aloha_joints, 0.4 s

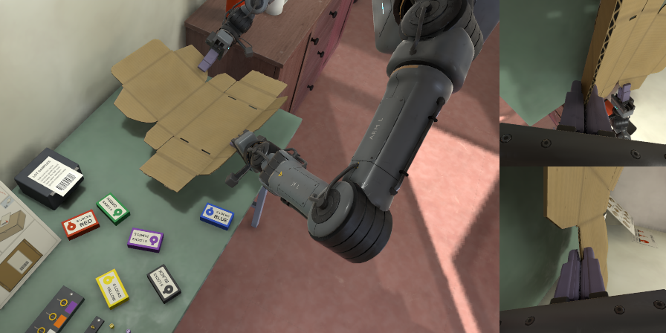R joints 23 44 -63 74 -12 31 101, 491 -154 898, 42 85 -30, -20 41 89, 6. L joints 45 65 -107 116 5 -11 -23, 341 149 928, 39 -64 -66, 62 -34 71, 7. Torso joints 582. Base. Camera 320 847 1830, -2 -58 -82, -99 -12 11
[0.785, 1.132, -1.863, 2.027, 0.096, -0.184, -0.401, 0.07, 0.398, 0.771, -1.091, 1.296, -0.217, 0.548, 1.762, 0.06, 0.582, 0.000, 0.000, 0.000]

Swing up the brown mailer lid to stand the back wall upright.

[0.738, 1.031, -1.852, 1.906, 0.151, -0.185, -0.381, 0.00, 0.426, 0.766, -1.168, 1.290, -0.079, 0.598, 1.534, 0.00, 0.582, 0.000, 0.000, 0.000]
